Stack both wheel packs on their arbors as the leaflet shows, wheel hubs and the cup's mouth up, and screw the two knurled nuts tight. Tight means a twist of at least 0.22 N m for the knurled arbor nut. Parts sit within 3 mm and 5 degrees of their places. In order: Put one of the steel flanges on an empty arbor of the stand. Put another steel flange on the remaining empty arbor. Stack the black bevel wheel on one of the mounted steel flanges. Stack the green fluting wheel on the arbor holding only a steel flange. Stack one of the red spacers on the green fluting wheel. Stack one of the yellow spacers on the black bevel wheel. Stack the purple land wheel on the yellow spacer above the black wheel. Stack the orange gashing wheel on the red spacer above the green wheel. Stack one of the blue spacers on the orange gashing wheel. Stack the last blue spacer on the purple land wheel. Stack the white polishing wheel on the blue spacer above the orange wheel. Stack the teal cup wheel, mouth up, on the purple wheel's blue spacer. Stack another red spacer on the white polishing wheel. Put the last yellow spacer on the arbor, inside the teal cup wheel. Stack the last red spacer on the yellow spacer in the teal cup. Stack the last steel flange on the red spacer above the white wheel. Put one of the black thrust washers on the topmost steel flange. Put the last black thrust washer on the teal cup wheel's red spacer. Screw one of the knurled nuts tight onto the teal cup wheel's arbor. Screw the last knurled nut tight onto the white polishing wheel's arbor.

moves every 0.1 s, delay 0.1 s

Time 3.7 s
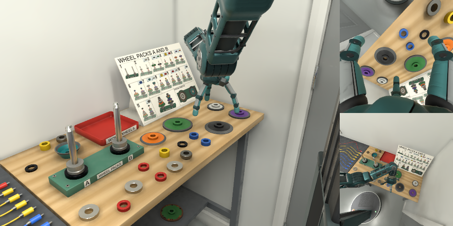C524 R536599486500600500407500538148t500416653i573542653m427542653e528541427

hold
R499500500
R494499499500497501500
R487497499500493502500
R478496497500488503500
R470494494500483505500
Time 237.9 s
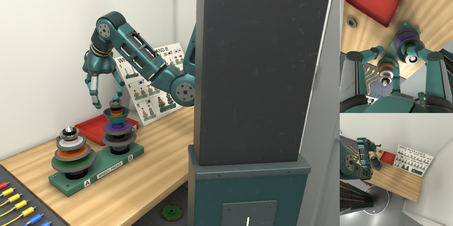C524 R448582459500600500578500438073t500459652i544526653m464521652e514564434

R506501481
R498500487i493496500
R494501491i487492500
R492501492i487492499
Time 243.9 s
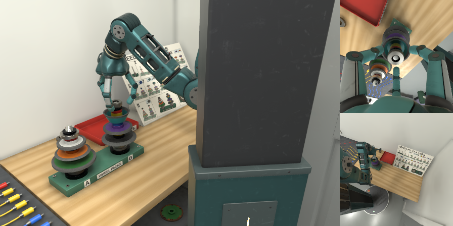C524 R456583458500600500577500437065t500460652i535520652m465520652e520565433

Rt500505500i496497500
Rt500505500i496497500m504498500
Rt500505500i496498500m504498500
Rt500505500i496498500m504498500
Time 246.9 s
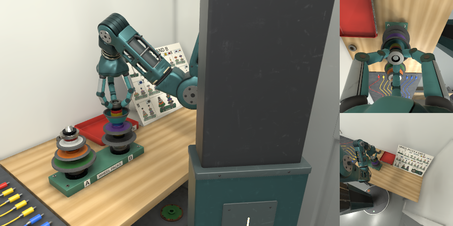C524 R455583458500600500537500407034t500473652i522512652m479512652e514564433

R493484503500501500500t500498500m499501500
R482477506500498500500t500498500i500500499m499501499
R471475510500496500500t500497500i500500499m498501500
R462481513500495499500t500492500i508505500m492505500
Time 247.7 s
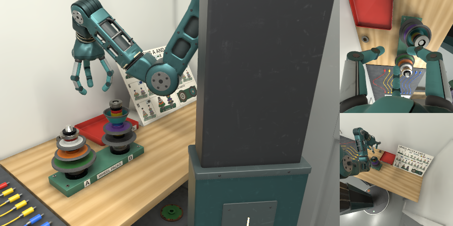C524 R432573465501600500547500412070t500455652i537521652m463521652e491554439

R455528515500491501500t500490500
R458535513500490501500t500495500
R462539512500490502500
R470542509501491502500
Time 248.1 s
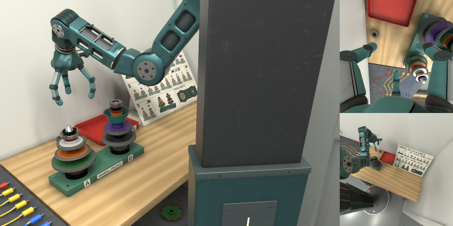C524 R414585471502600500557499418098t500442652i550529652m451528652e483548442

R477541507501493502500
R487533504500495501500
R494523502
R498513500
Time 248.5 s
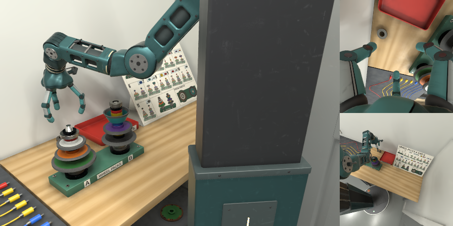C524 R406600473501600500565499424099t500442652i550529652m450529652e480545443

hold
hold
hold
hold
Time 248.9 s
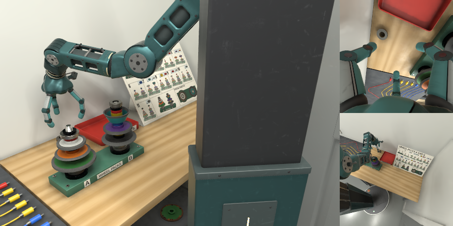C524 R405602473500600500565500424099t500442652i550529652m450529652e481546443

hold
R500500501
hold
R500500501
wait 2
R500502500
R500509500e501510500
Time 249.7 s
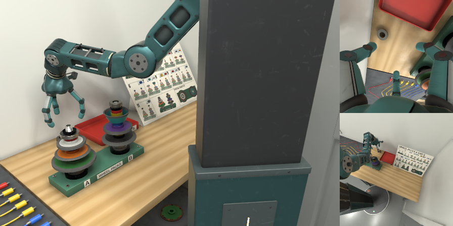C524 R405602473500600500565500424099t500442652i550529652m450529652e480545443

R500517500e501519500
R501524500e501525500
R500526500e501524500
R500526500e501524500
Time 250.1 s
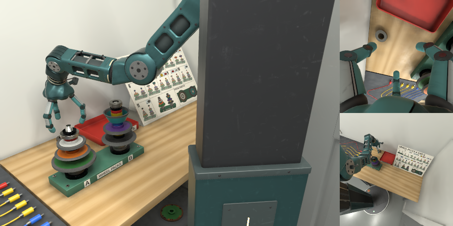C524 R405610473500600500565500424099t500442652i550529652m450529652e481554443

R500520500e500523500
R500511500e500515500
hold
hold
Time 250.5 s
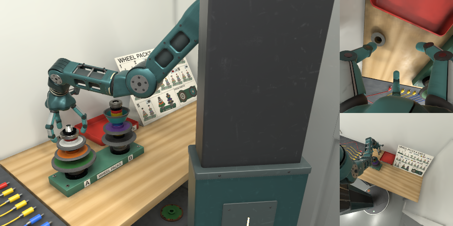C524 R405617473500600500565500424099t500442652i550529652m450529652e481560443

R500500500
hold
hold
R500503501498500499500
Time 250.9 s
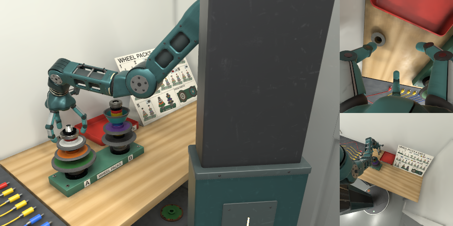C524 R405617473500600500565500424099t500442652i550529652m450529652e480560443

R499507502495500496500
R498511502493500494500
R498513502492500493500
R499512501493500495500
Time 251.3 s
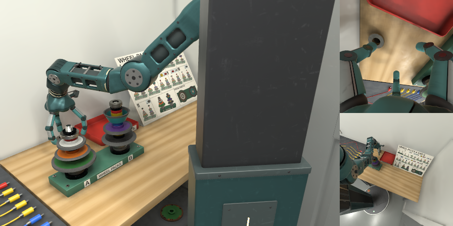C524 R405621474508599491564488424099t500442652i550529652m450529652e475554447

R500509501496500497500
R501507500
R501505500
R500503499
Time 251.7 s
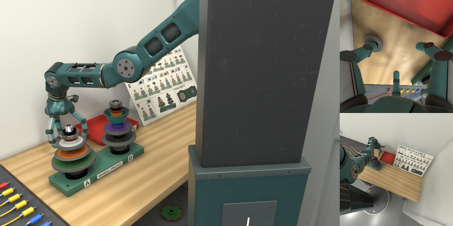C524 R405624474511599488564484425099t500442652i550529652m450529652e472550449

R501501498
R502500495
R504500492
R505500488
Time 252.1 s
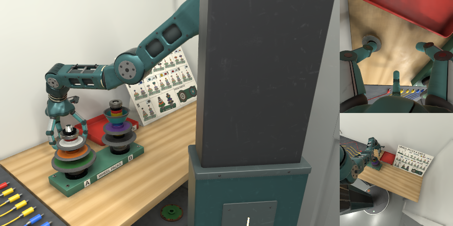C524 R406624472510599488564484425099t500441652i550529652m450529652e473552447

R506500485
R507500482
R508500481
R508501480
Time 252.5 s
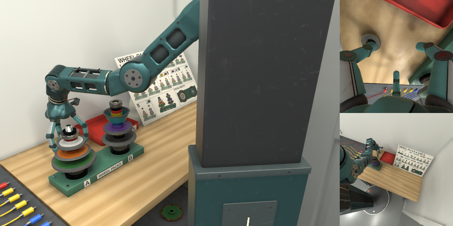C524 R409624466510599488564484425100t500441652i550529652m450529652e478558443

R508501479t500501500
R508500479
R509500479
R508500480
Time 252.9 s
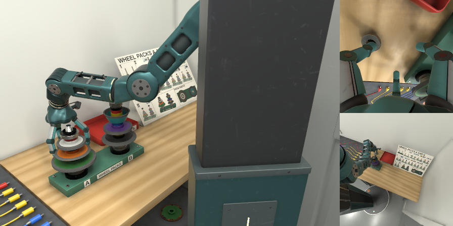C524 R412624457510599488564484425099t500442652i550529652m450529652e482563439

R507500482
R506500485
R505501488
R504501491
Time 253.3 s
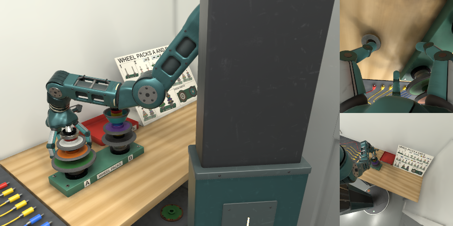C524 R415624451510599488564484425099t500442652i550529652m450529652e486565436

R503500494
R502500496t500501501
hold
hold
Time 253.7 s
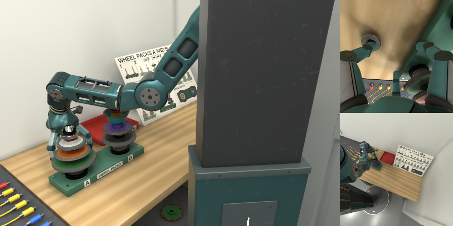C524 R416624449510599488564484425099t500441653i550529652m450529652e487566435

R500500500i499500500m501499500
R499498501t500500499i494497500m506497500
R499495501i489494500m511494500
R500491501501500502500i489494500m511494500
R501489500504500504500i490494500m510495500
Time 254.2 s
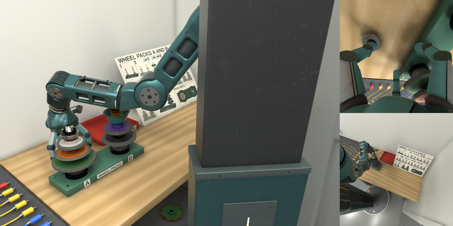C524 R415623449510599488564484425089t500442652i543525652m457525652e487566435

R502489499506500505500t500509500i493496499m507496499
R500486499507500505500t500503500i499499500m501499500
R497480503507500505500t500507500i499499500m501499500
R493474508506500504500t500509501
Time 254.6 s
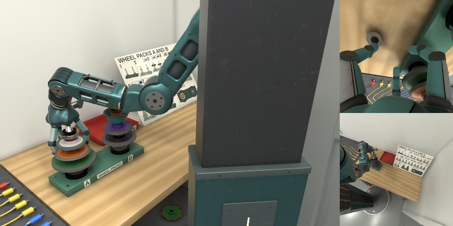C524 R415617449503600496565495424075t500447652i536521652m464521652e490568433

R488480515503499503500t500512500
R484491520501499501500t500510499i486492497m513492497
R483507522500499500500t500501500i500500501m500500501
R484517519t500503500i498499500m502499500
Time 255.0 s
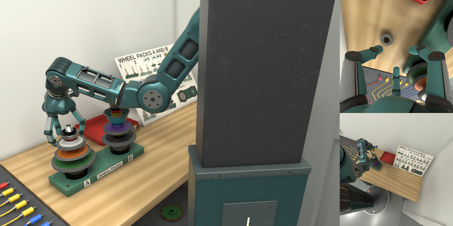C524 R410611456500600500565500424057t500459652i530517651m470517651e485565435

R490522513t500501500i506504501m494504501
R495520507
R499512502
R500504500
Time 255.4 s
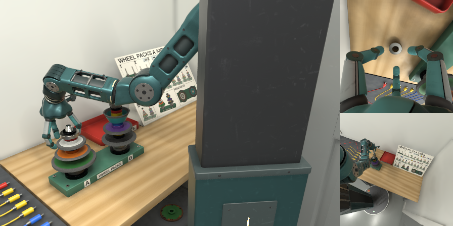C524 R406619460500600500566500425063t500460652i534520652m466520652e483563437

hold
hold
hold
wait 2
R500506501t500504500i496498500m504498500
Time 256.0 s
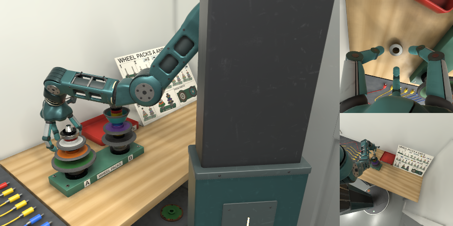C524 R406620460500600500566501425064t500460652i535520652m465520652e483563437

R500512502
R500516502t500504500
R499515501t500504500i496498500m504498500
R500513501t500504500i496498500
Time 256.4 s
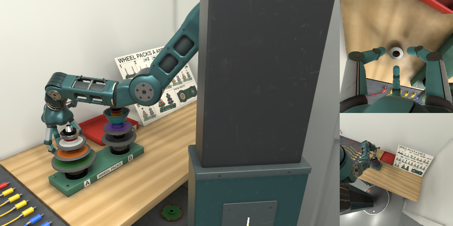C524 R406625461500600500566500425055t500464652i531518652m469518652e483563437

R500510501t500504500m503498500
R500507500t500504500i496498500m503498500
R500504500t500504500m503498500
Rt500504500i497498500m503498500
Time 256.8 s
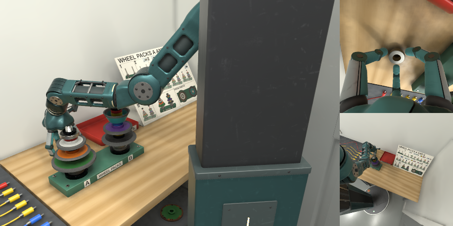C524 R406628461500600500566500425046t500469652i527515652m473516652e482563437

Rt500504500i497498500m503498500
Rt500504500i497498500m503498500
Rt500504500i497498500m503498500
Rt500504500i496498500m503498500
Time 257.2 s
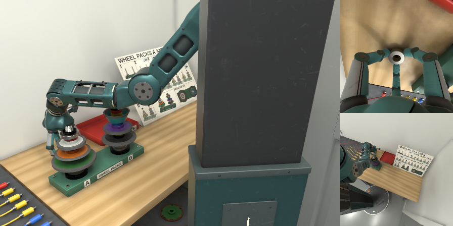C524 R406628461499600500566501425037t500474652i524514652m476514652e482563437

Rt500499500i501500500m503498500
Rt500503499i496497499m504498499
Rt500510496i488493495m512493495
Rt500512495i485491493m513492493
hold
R500500500m513493494
Rt500510496
Ri487492494
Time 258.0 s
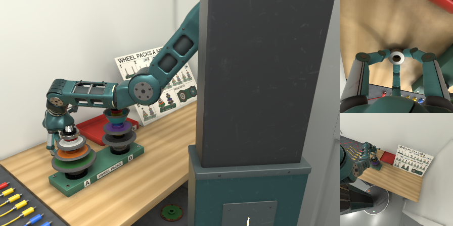C524 R406629461500600500566500425034t500475652i522513652m478513651e482563437

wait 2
R500491500500499500500
R500480499500498500500
R500464498500495500500
R500453495500491500500
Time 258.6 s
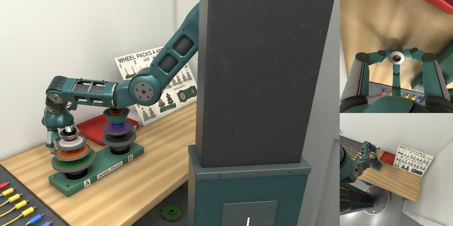C524 R406624461500600500567501426034t500475652i522513652m478513651e483564437

R500444492500488500500t500512496i485491493m514492494
R502442489500487499500t500514494i483490491m516490492
R504443485500486499500t500515494i481488490m518489491
R506445480500486500500
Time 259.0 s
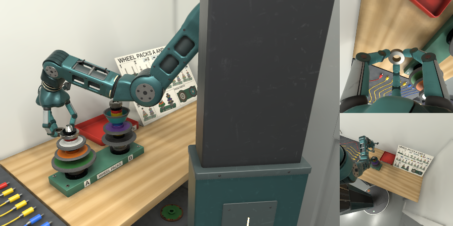C524 R407601457500600501578501438034t500476652i522513652m478513651e483563437

R511450474499486500500
R516455469499485499500
R523467462500484499500
R528477457500484499500
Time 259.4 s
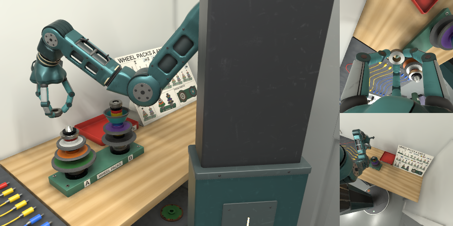C524 R412582447499600500589501455034t500476652i522513652m478513651e482563433

R532489456500485499500
R531496458499486499500
R526503467499489499500
R518505478499493499500
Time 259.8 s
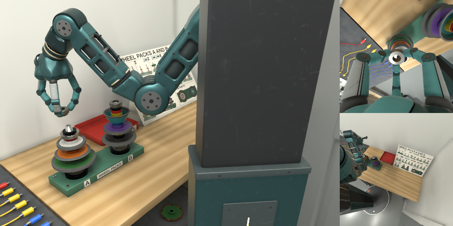C524 R424578430499600500597501475034t500476652i522513652m478513651e489568427

R509505489
R502502496
hold
hold
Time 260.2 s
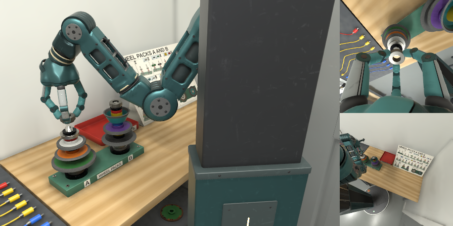C524 R428579426500600500598500479034t500476652i522513652m478513651e491569426

R500504500
R500509500
R500511500
R500508500
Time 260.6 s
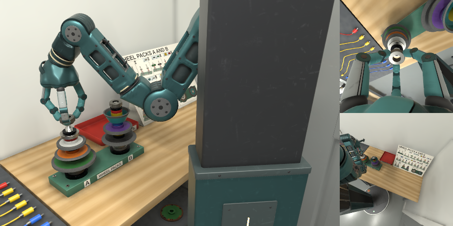C524 R428582426500600500598500478034t500476652i522513652m478513651e493570426

R500506500
R500506500500501500500
R500504500500511500500
R500501500500523500500
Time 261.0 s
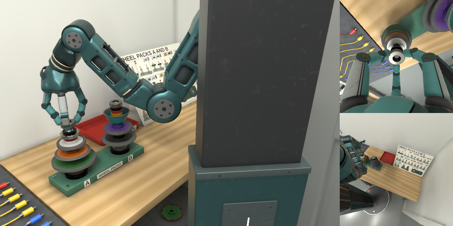C524 R428584426500600500597500477034t500476652i522513652m478513651e494571425

R500500500500530500500
R500500500501531500500
R500500500501530500500
R500500500500528500500
